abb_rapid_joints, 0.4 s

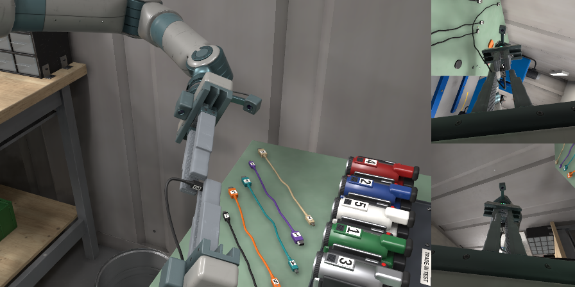R joints 48 4 -47 62 139 -70 26, 608 181 216, -30 92 25, -47 8 -88, 10. L joints 54 68 -64 113 141 -31 -135, 582 188 230, 30 -92 -25, 48 -8 88, 27. Torso joints 764. Camera 824 -300 610, -34 79 -51, 92 39 -1
T_ROB_R: MoveAbsJ [47.8,4.3,-46.6,62.0,138.5,-70.2,25.8], vmax, fine, tool0;
T_ROB_R: g_MoveTo 10.0;
T_ROB_L: MoveAbsJ [54.0,68.2,-64.3,113.1,141.2,-31.4,-135.5], vmax, fine, tool0;
T_ROB_L: g_MoveTo 27.0;
Set_torso [763.9];

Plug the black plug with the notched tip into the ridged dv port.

T_ROB_R: g_MoveTo 0.0;
T_ROB_L: MoveAbsJ [54.3,72.5,-62.8,114.0,140.4,-34.7,-135.1], vmax, fine, tool0;
